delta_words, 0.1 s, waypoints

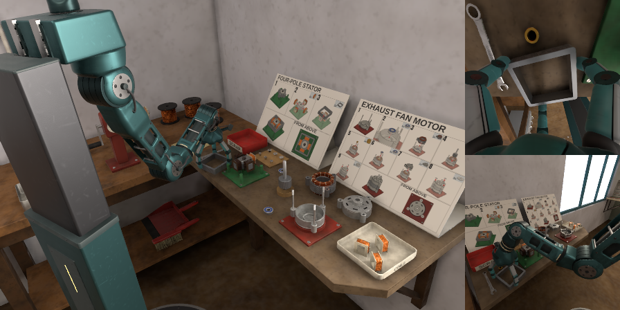R -141 708 1247, 0 100 1, 4 1 -100, 115, tips 0 -67 153, 56 32 153, -56 33 154. Base. Camera 732, -5 49 87, 100 9 0

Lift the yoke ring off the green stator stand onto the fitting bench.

R right 0 tipaway 0 close 46t500514501i483488500m517488500
